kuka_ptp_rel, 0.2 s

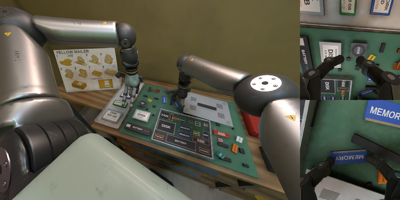R joints 101 -18 -119 46 -72 30 114, 599 104 27, 0 1 -100, 74 67 0, 55, tips 0 -37 145, 23 102 129, 0 36 146, -23 102 129. L joints 136 58 -128 120 -81 20 -23, 447 332 134, 0 0 -100, 98 20 0, 21, tips 0 20 145, 23 -102 130, 0 -18 146, -23 -102 130. Torso joints 626. Base. Head 30 48. Camera 123 43 551, 58 34 -74, 50 -86 0

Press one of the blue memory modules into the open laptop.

R: PTP_REL {A1 -0.19, A2 -0.35, A3 -0.37, A4 -0.69, A5 0.07, A6 0.32, A7 -0.25}
R: GRIP(55.0)
R: SET_middle({middle_x 0.0, middle_y -1.0, middle_z -0.8})
L: PTP_REL {A1 -0.03, A2 -0.03, A3 -0.02, A4 -0.08, A5 0.02, A6 0.01, A7 -0.05}
L: GRIP(20.0)
